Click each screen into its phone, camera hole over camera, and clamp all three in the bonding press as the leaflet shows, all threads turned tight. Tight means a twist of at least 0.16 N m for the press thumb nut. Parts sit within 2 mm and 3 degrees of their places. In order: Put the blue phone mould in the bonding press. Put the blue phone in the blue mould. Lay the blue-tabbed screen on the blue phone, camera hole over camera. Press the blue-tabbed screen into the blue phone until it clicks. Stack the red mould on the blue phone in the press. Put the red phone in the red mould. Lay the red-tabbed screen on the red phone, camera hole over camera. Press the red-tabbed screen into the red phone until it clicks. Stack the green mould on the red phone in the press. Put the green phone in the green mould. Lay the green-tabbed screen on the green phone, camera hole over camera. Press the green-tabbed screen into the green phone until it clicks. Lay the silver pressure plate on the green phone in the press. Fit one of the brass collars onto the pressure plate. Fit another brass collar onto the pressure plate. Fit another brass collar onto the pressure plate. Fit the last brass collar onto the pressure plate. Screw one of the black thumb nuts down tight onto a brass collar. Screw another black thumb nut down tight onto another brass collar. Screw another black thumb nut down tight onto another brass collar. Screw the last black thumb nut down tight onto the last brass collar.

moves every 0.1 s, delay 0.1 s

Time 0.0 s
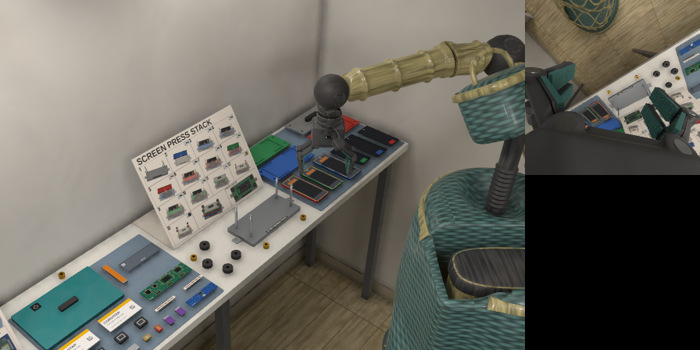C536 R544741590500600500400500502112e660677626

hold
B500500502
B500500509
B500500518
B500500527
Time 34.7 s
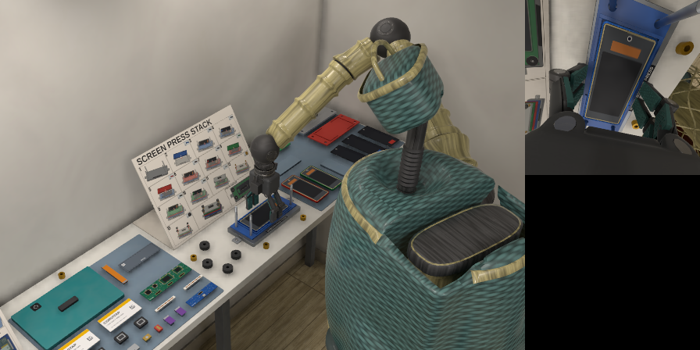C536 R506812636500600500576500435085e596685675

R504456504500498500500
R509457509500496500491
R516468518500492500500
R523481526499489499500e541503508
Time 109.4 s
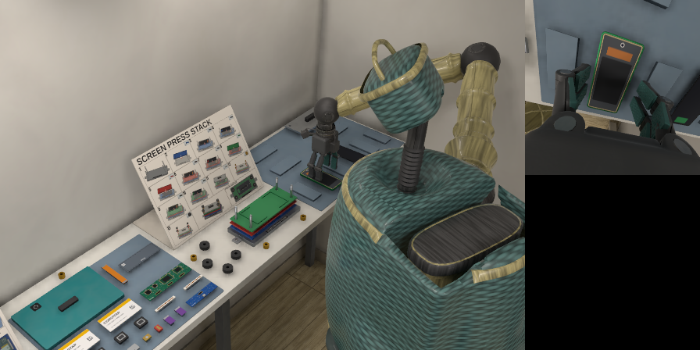C536 R556811688500600500565500576077e667707680

R498509499
R498511499
R498510500e498509503
R499508499e500507502
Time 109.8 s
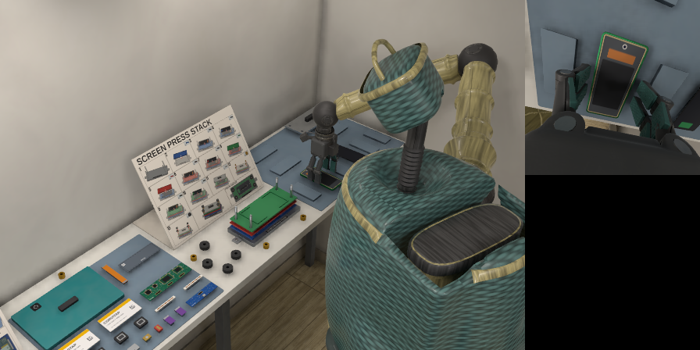C536 R556815688500600500565500576077e665708681

R500506499
hold
R499500500
R499499500500500500478
hold
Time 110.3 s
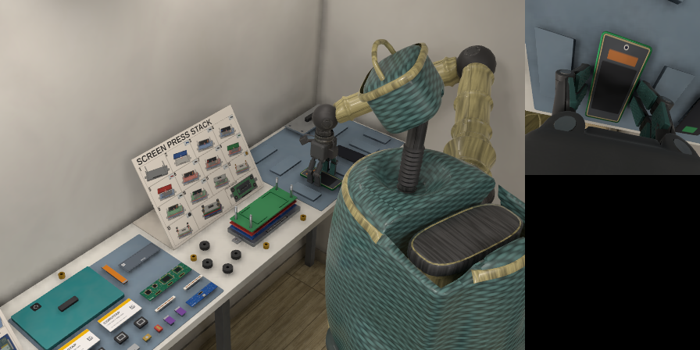C536 R555817688500600500565500576077e665710682

hold
hold
hold
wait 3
R500493499
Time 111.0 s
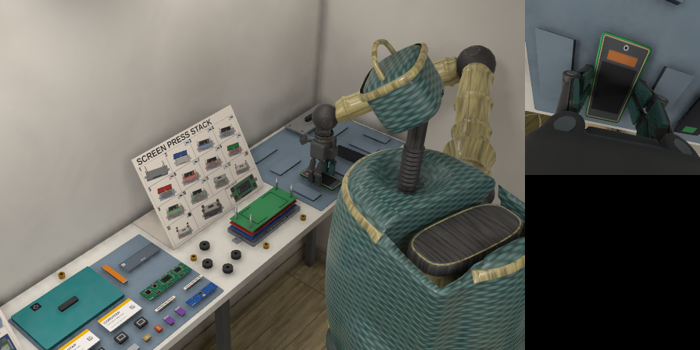C536 R555817688500600500565500576066e665710682

R500485499
R498472498500502500500
R495462495500504500500
R488459488500510500500
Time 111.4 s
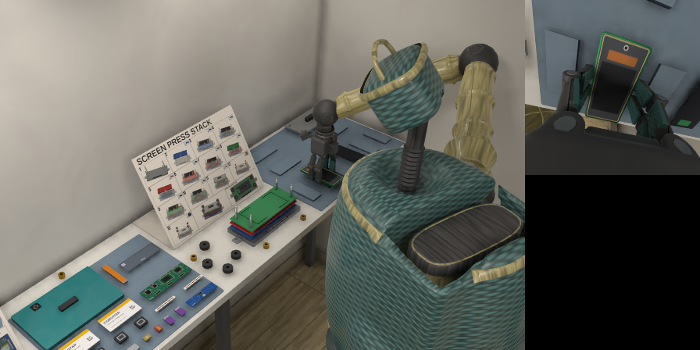C536 R555811688500600500566500575066e666707680

R481463479500517500500
R472471471500524499500
R467479466500529499500e467480502
R464485462500532500500
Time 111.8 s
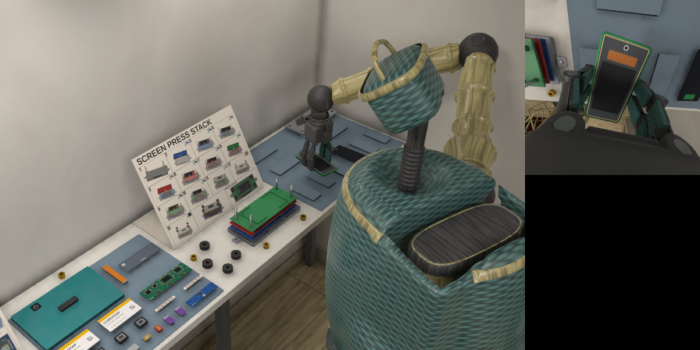C536 R546794678500600500585499552066e657695679

R464487461500533501500
R464487461500533501500
R463487461499533500500
R463487461499532500500
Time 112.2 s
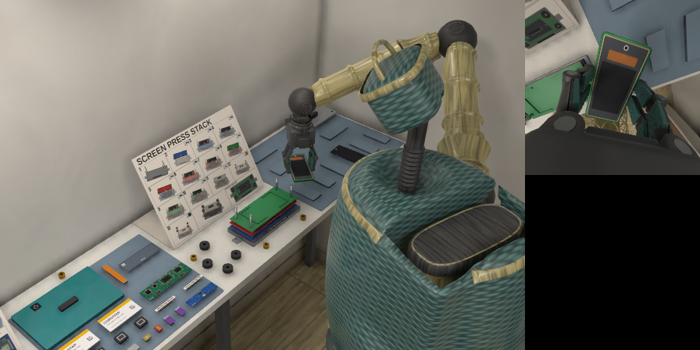C536 R530789661500600501600500505066e638685678

R463488462500532500500e454479492
R465490463500532501500e455480489
R467494465500531501500e456481487
R472504470500526500500
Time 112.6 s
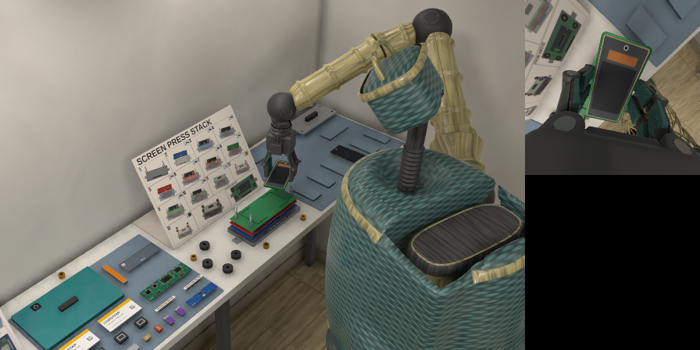C536 R516785646500600500593500463066e622678675

R478515477499519500500
R486526486499512501500
R494532493500507501500
R498532497
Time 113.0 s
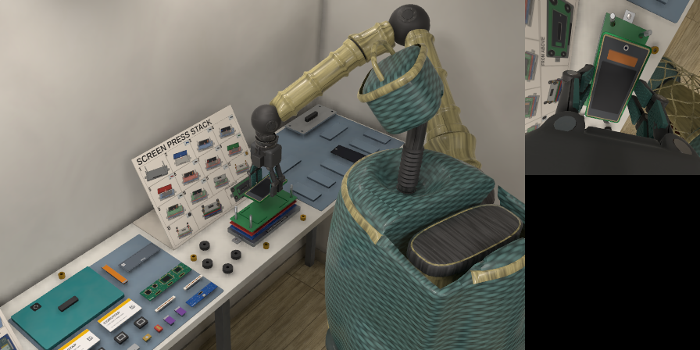C536 R507791636501600500577499437066e606675672

R500528499
R500519500
R500510500
hold
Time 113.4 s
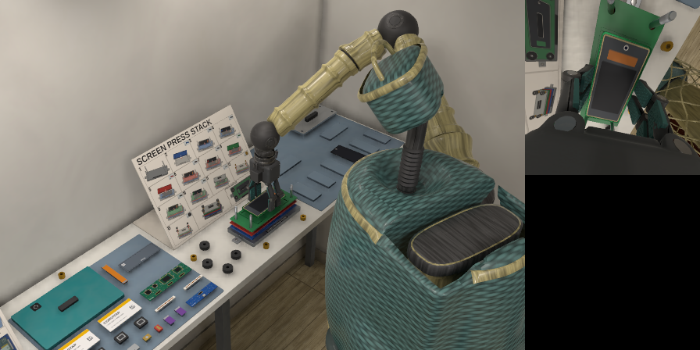C536 R506803635500600500576500435066e600680673

hold
hold
hold
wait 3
R500501499497500499500
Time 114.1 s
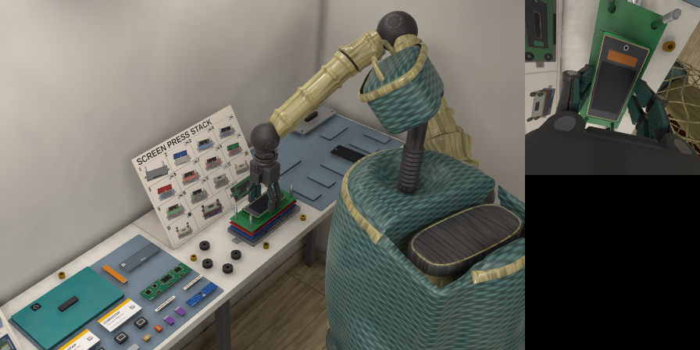C536 R506804635500600500576500435066e600680673

R500502499494500498500
R500504500495500498500
R500504500
R500502499
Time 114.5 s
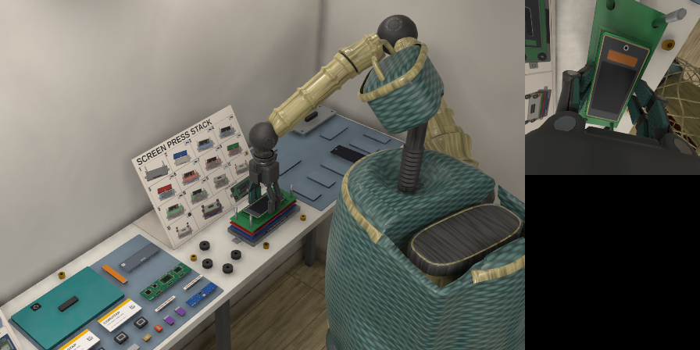C536 R506805635502600493576494435066e600684675

R500500500
R500501501501500499500
R500501500502500498500
R499501500
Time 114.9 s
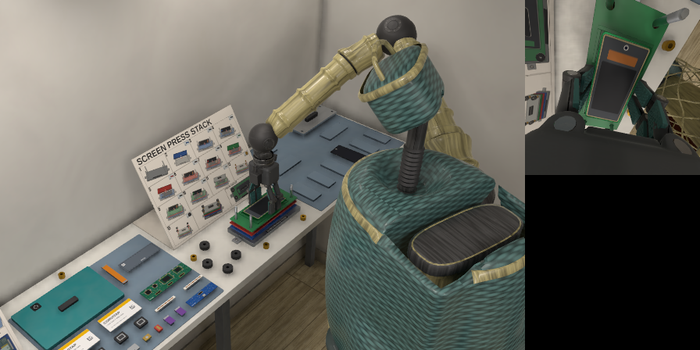C536 R506806636503600495576494435066e600684675

R498500500501500500500
R500501501502500502500
R501502500504500504500
hold
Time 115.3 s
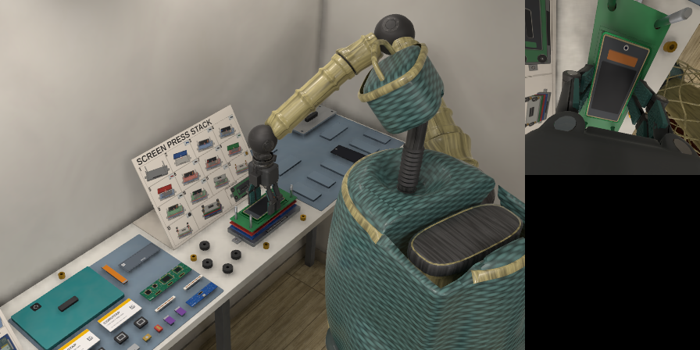C536 R506806636502600497576497435066e598683674

R500500498
hold
hold
hold
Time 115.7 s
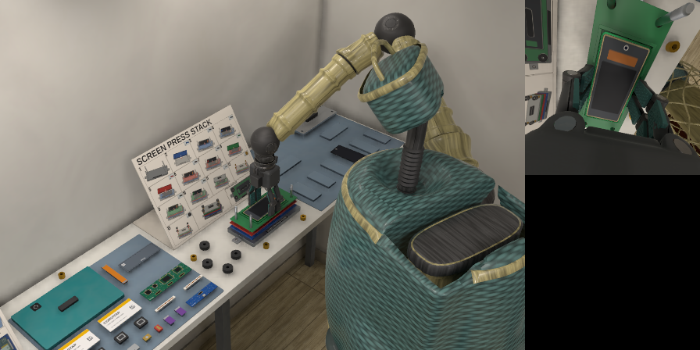C536 R506807635500600499576499435066e598681674

hold
hold
hold
hold
R499500500500500500510
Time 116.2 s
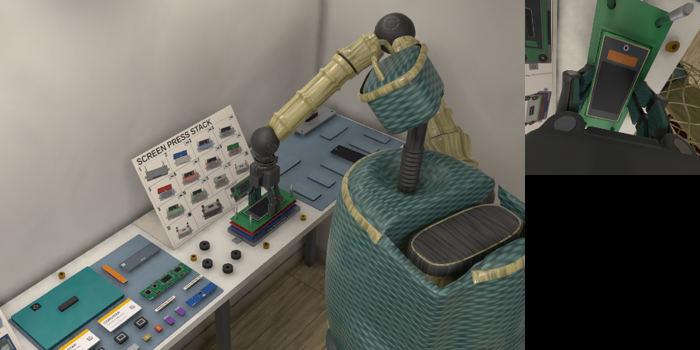C536 R506807635500600499576499435066e598681674

hold
hold
hold
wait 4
R500493500
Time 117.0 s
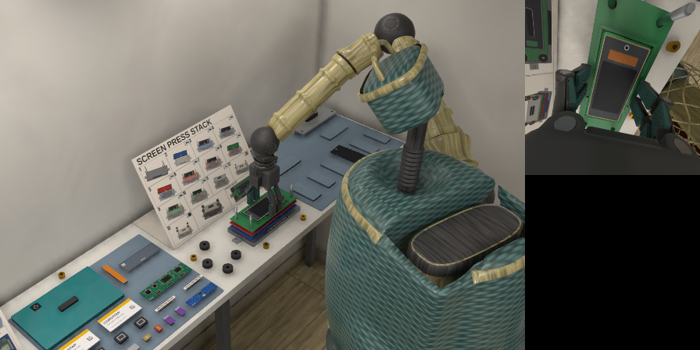C536 R506807635500600499576499435077e598682674

R501485500
R502473501e515489498
R504464504500498500495e522487498
R511465512500494500500e530489500
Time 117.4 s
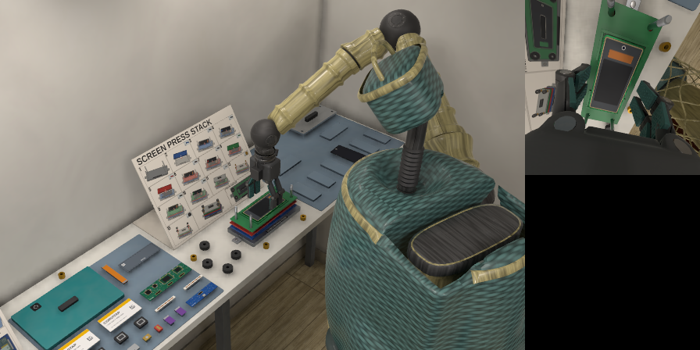C536 R507796636500600499577500436077e604677673

R518472520500489500500e536495503
R526485529500485500500e543504508
R532495536500481500500e547512510
R536502539500479499500e548515510
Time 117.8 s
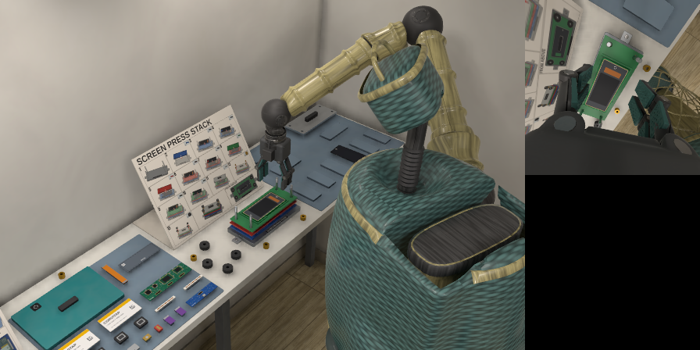C536 R515788646499600500587500450072e617676674

R536504540500479499500e548518509
R536505540500479500500
R536506540500479500500
R536505540501479500500
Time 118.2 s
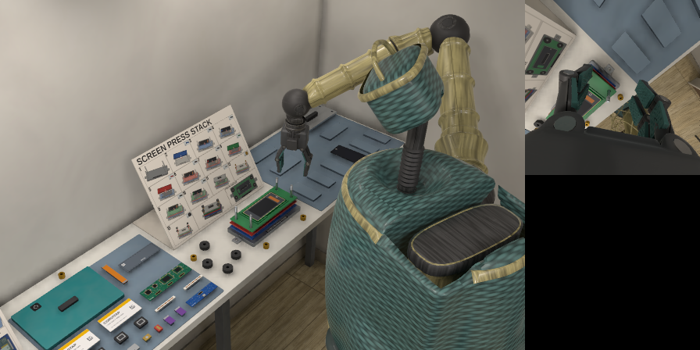C536 R533790666499600499599500485072e644686678

R535505540501479499500
R536505539500479499500
R536505539500479500500
R536505540501479500500e538520496
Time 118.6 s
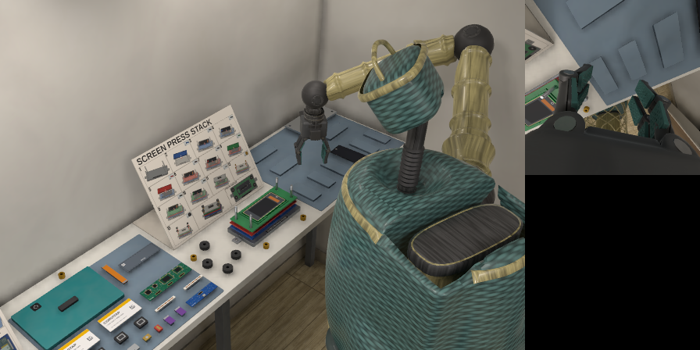C536 R547792681500600499599500513072e658692678

R535505540501479499500
R535505539500479499500
R535505539500479500500
R536505540501479500500
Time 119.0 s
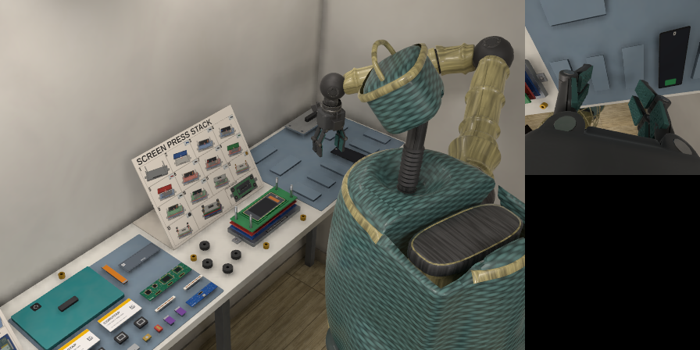C536 R565795701500600499588501547072e677701675

R536505540501479500500
R534507538501479500500
R531511535501481500500
R524518528500485499500
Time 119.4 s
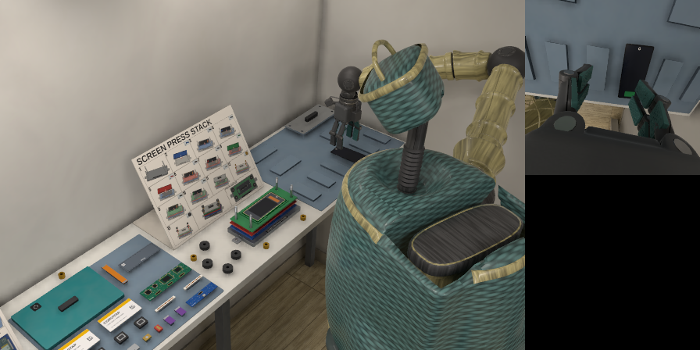C536 R578797716499600500572501569072e685706672

R517524520500489499500e504515502
R510528511501494500500
R505527505501497500500
R502518501
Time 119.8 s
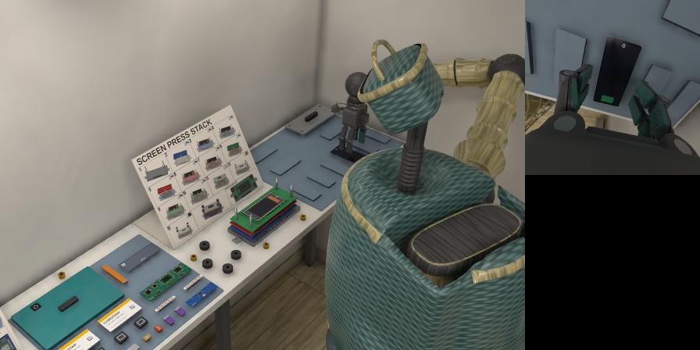C536 R585808723500600499562501579072e688712672

R499510500
hold
hold
hold
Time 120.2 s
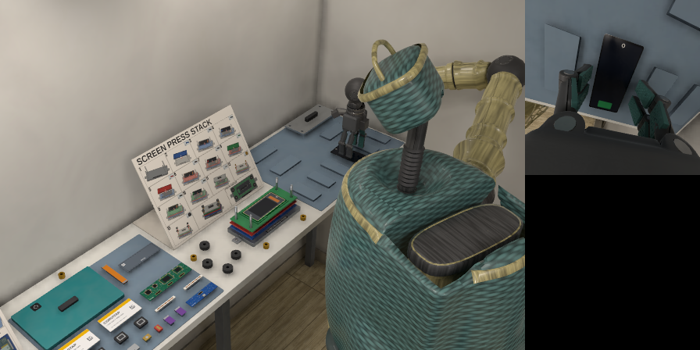C536 R585812724500600500561500579072e687714673

R500500499
hold
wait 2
R498504499
R498508499
